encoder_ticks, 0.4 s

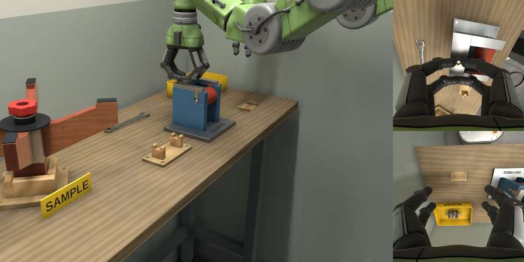R joints 5 -25 70 73 106 164 11, 440 -232 186, 0 0 -100, 1 100 0, 99, tips 19 -58 146, 18 58 147, -18 57 147, -18 -57 147. L joints -24 14 28 67 125 142 155, 523 5 128, 0 0 -100, -99 -11 0, 8, tips 19 12 130, 18 -12 130, -18 -5 129, -18 5 128. Torso joints 787. Base. Camera -32 922 447, 45 -80 -39, -87 -50 3
2110,1767,2841,2879,3252,3912,2175,99,19,-58,146,18,58,147,-18,57,147,-18,-57,147,1780,2212,2367,2815,3470,3660,3807,8,19,12,130,18,-12,130,-18,-5,129,-18,5,128,787,0,0,2048

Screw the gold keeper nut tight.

2110,1768,2840,2879,3252,3912,2175,99,19,-58,146,18,57,147,-18,57,147,-18,-57,147,1781,2225,2413,2724,3512,3598,3265,0,18,-8,115,18,18,106,-18,21,106,-18,-21,106,787,0,0,2048
